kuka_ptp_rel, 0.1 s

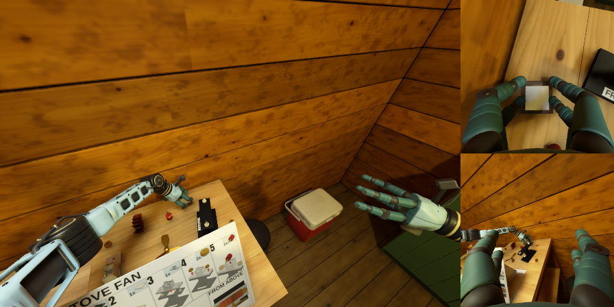R joints -15 35 38 112 -62 73 -131, 438 -328 370, 60 80 -7, 73 -58 -37, 112, tips 19 -66 131, 19 66 131, -19 66 131, -19 -66 131. L joints 50 32 -61 45 -93 48 -141, 623 261 32, 34 -37 -87, -73 -68 0, 33, tips 19 25 131, 19 -24 131, -19 -27 131, -19 27 132. Torso joints 851. Base. Camera 139 5 713, 78 5 -62, 7 -100 0

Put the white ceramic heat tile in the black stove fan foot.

L: GRIP(33.0)
L: SET_middle({middle_x 0.0, middle_y 1.1, middle_z 0.1})
L: SET_ring({ring_x 0.0, ring_y -1.1, ring_z 0.1})
